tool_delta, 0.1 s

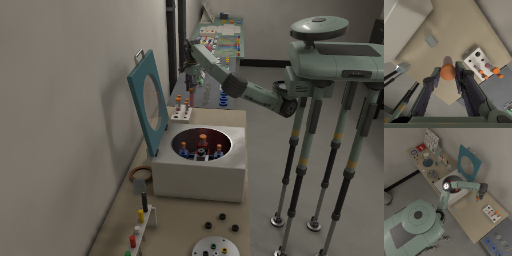R -4 732 1638, -1 100 0, -61 -1 79, 32. Base. Camera 1036, 0 52 86, 100 0 0

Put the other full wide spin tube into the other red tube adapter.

R529454492501500500488 B500500500
